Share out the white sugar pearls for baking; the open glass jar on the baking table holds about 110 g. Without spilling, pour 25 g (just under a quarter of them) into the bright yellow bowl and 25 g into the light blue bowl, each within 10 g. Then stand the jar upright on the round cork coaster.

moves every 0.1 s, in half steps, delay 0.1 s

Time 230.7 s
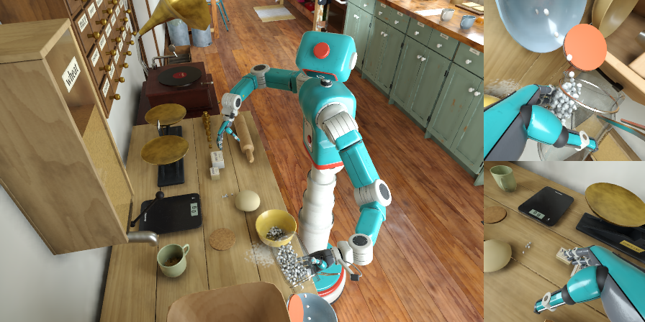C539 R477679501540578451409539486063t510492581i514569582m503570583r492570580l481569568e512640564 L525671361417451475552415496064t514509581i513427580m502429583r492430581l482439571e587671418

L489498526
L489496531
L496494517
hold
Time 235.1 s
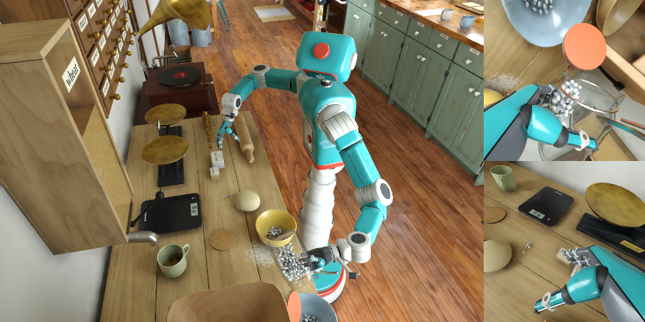C539 R477679501540578451409539486063t510492581i514569582m503570583r492570580l481569568e512641564 L524671363418450473553416492064t514509581i513427580m502429583r492431581l482439571e588671419

hold
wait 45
L500498504494500499500
L499500506488500496500
L497502507484500494500
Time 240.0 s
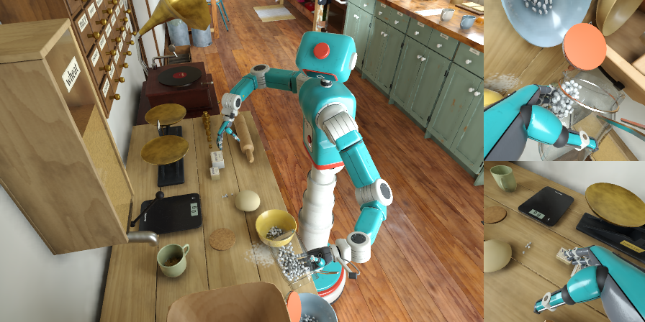C539 R477679501540578451409539486063t510492581i514569582m503570583r492570580l481569568e512641564 L524671363417450474553415493064t514509581i513427580m502429583r492431581l482439571e588671419

L498504508481500493500
L499506510479500490500
L499506510476500489500
L498506508475500490500
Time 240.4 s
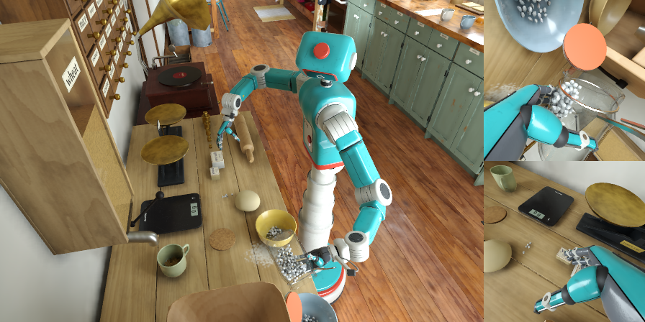C539 R477680501540578451409539486063t510492581i514569582m503570583r492570580l481569568e512641564 L523673364414452480548412505064t514509581i513427580m502429583r492431581l482439571e588672420

L498506508475500490500
L498506508474500489500
L498506508474500489500
L498506508474500489500
